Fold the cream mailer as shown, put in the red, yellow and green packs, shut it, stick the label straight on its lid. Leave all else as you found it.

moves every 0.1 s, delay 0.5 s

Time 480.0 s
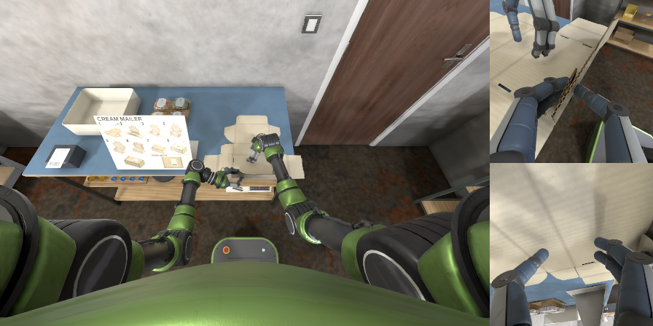C562 R507714380463593501482494402069t500456646i512542647m488542647e545650279 L492713346576553537544500410007t500511644i512490644m488485646e442654259 E500562

R502501488 Lt500500499i500499501m500503499
Lt500501500i500498501
L500500500
Lt500498500i500499500m500504499
hold
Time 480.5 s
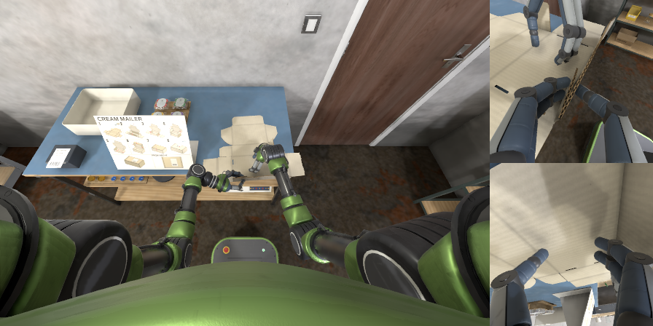C562 R509714365463593499485493401069t500456645i512543647m488542647e549654265 L493713343575553540547500412007t500512645i512490644m488485646e443655254 E500562

Lt500499500i500499500m500503499
Lt500499500
L500500499500501500500i500500501m500504499
L500500499500502500500t500498500
L499500498500503500500t500498499i500501500
L499500498500504500500t500498500
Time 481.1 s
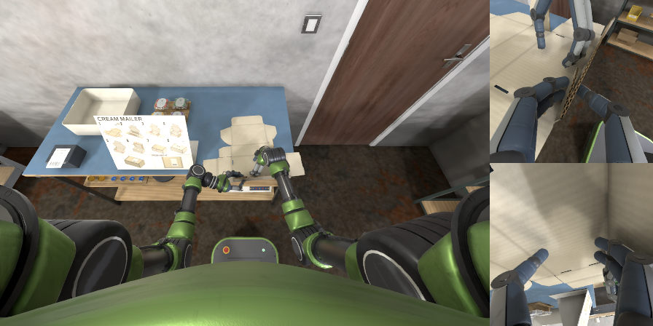C562 R510714362463593499486493401069t500456645i512543647m488542647e549654262 L493713343575553540547500412010t500513645i512488645m488485646e443655254 E500562

L498500497500505500500t500499500
L498500497500505500500i500499500m500503499
L499500498500504500500i500499501
Lt500500499m500502500
Li500499501m500501500
Lt500501500
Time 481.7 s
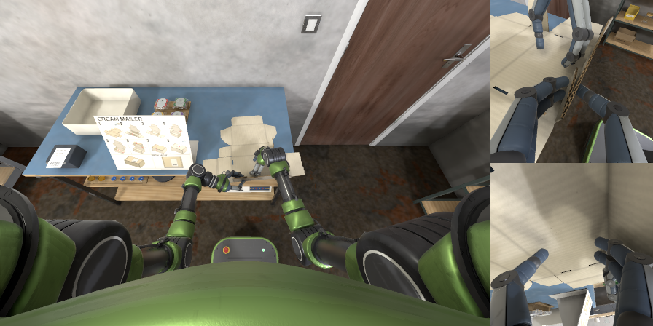C562 R510714362463593499486493401069t500456645i512543647m488542647e549654262 L493713342576553538545500411009t500513645i512488646m488485646e443655255 E500562

Lt500500501i500499500
Lt500499500
hold
Lt500499500
L500499499
